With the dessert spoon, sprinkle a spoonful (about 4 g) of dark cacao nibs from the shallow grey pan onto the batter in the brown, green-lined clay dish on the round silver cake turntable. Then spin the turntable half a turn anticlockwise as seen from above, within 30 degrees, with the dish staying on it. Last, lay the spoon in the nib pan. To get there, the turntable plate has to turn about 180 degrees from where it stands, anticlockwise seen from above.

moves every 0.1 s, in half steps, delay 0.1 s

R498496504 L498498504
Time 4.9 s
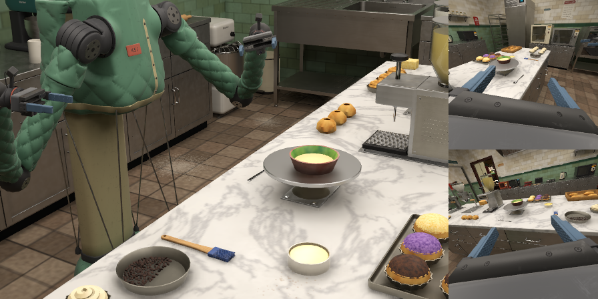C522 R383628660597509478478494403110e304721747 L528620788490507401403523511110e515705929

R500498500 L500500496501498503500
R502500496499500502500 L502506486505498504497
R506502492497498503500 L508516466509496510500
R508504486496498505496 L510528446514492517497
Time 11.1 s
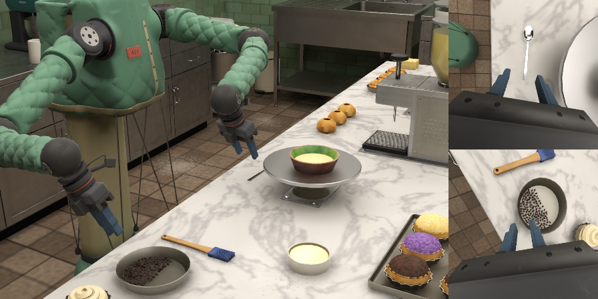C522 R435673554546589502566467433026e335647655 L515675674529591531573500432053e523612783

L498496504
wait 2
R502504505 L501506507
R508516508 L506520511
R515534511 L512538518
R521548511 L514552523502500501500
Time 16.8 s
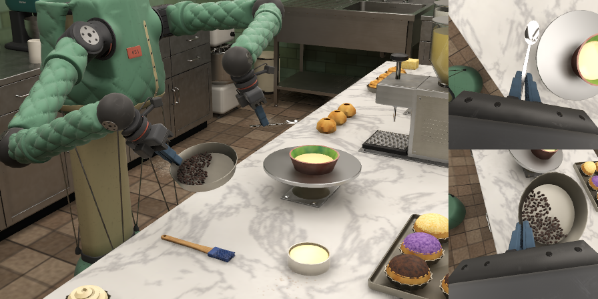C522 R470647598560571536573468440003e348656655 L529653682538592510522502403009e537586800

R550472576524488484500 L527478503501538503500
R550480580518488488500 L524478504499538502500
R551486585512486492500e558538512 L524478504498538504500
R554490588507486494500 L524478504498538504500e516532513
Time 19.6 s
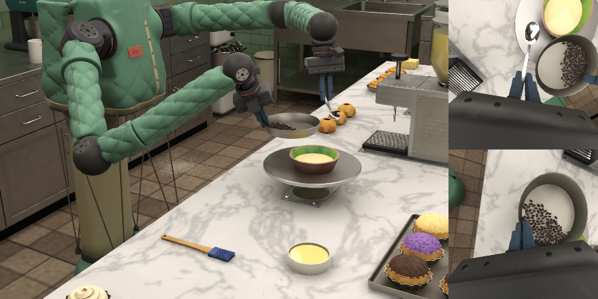C522 R529653677537588529593466484003e399665661 L576637687505598481401503490009e553592823

R499494502 L545488511506538501500
L544488510504538500500
L537488505505538498500
L521488492504536491500
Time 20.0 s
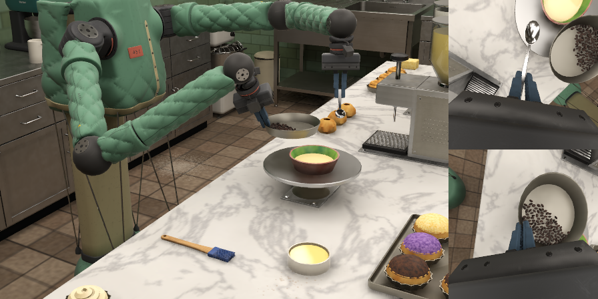C522 R529653677537588529593466484003e399665661 L587635688499599485402502521009e550592818

R498494504 L502486475504534485500
L478486460503526477500
L463486454499520476500
L465490461498512480500
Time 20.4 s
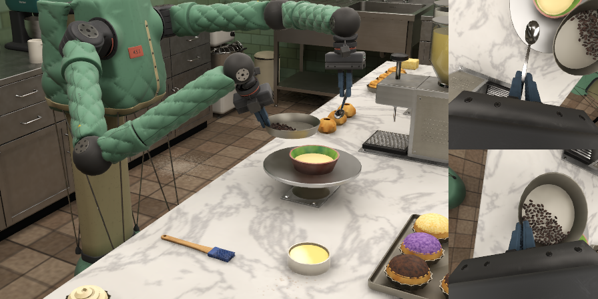C522 R529653677537588529593466484003e398665661 L587634681508599488410512543009e545589810

L475492476497506486500
L488494493
hold
L498496504
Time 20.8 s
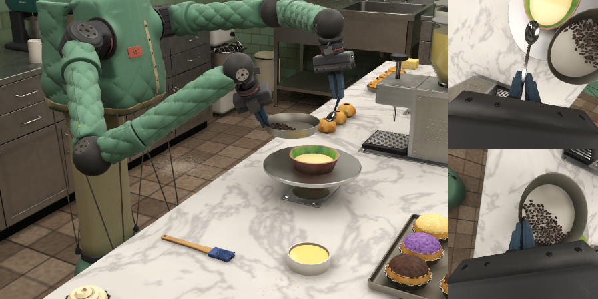C522 R529653677537588529593466484003e399665661 L583633676516598487414520546009e544588809

hold
hold
hold
hold
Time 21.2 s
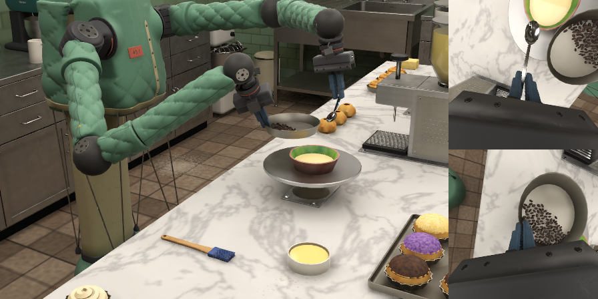C522 R529653677537588529593466484003e398665661 L582633676515598486414520546009e544588808

R501496503
hold
L498496504
hold
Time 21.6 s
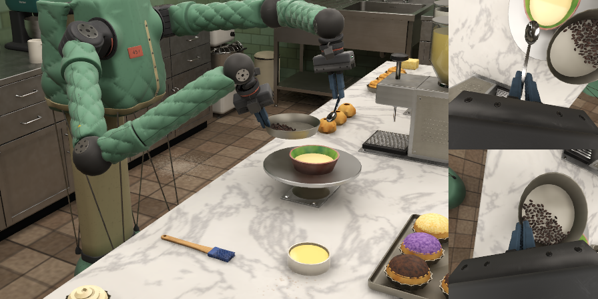C522 R530653677537588529593466484003e399665661 L583633676515598486414520546009e544588808

hold
L493496512506500511500
L486496522511500520500
L485498526514500523500
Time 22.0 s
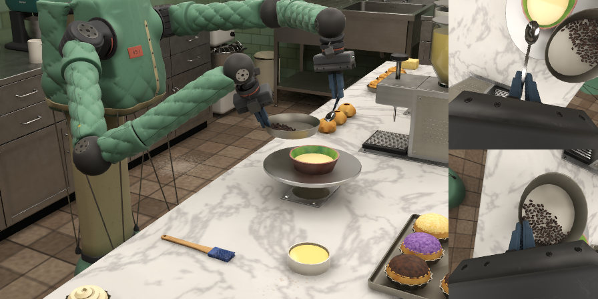C522 R529653677537588529593466484003e399665661 L581633678508599490412512547009e543588807

L481498529514500523500
L461500546510500513500
R498494506 L439504567505500504500
R499494508 L428516576502500501500
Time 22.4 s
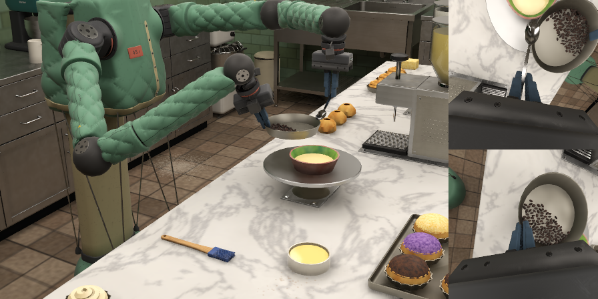C522 R530654677537588529593466484003e399665661 L574634687499600498412500547009e547589814

R499494506499498497500 L428526567
R499496502 L434540552499500502500
L450544535
L470542515497500503500
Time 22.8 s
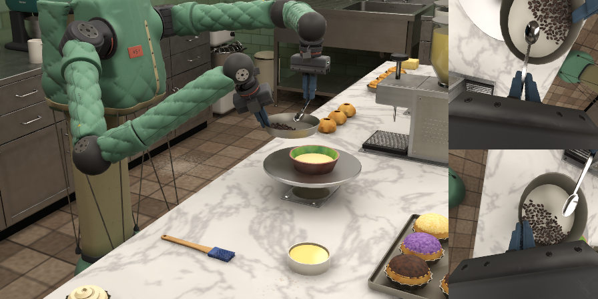C522 R529653677537588529593466485003e398665661 L561641697498600497412500547009e555594827

L485532500496500505500
L491520492494500504500
L488510486492500503500
L487504484492500503500
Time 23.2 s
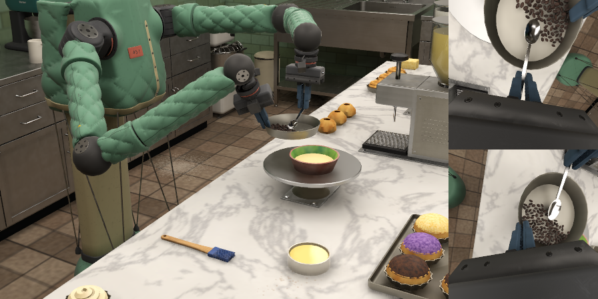C522 R530654677537588529593466485003e398665661 L558647696495600493412499547009e556598827

L486506481491500505500
L483504478492500503500
L485504474492500503500
L484500471
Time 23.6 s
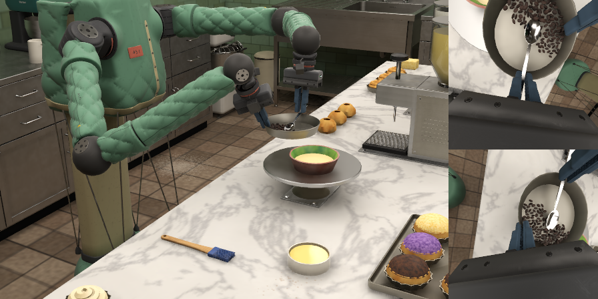C522 R529654677537588529593466485003e398665661 L556648691493599488412499547009e555600826

L483500473495500502500
L482500477
R498494504500500500500 L489500485495500502500
R500494504495500502500 L494502493491500505500
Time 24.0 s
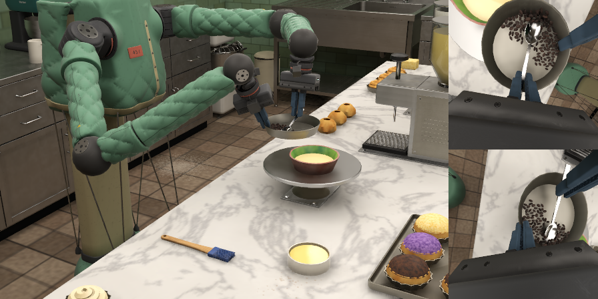C522 R529654677537588529593466485003e399665661 L552649685491598485412500548009e553602821

R502494505489500504500 L499504502485500509500
R501494507484500506500 L501506507480500511500
R501492507481500509500 L503506508477500514500
R501494507481500509500e523468492 L499508506477500514500
